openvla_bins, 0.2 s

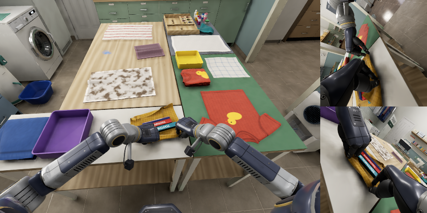R 90 130 674, -12 51 85, -60 -72 35, 0, tips 15 39 125, 17 52 126, 7 45 63, -10 43 56, -22 42 51. L -45 155 653, -7 39 92, -97 18 -15, 0, tips 15 -38 125, 17 -50 125, 7 -45 63, -11 -43 56, -22 -42 51. Base. Camera 621, 0 -65 -76

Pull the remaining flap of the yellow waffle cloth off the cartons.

129 128 127 128 128 128 0 127 124 130 127 132 131 128 128 129 128 127 129 128 128 129 127 128 128 128 128 128 0 128 132 131 127 124 131 128 128 129 128 129 129 128 128 128 128 128 128
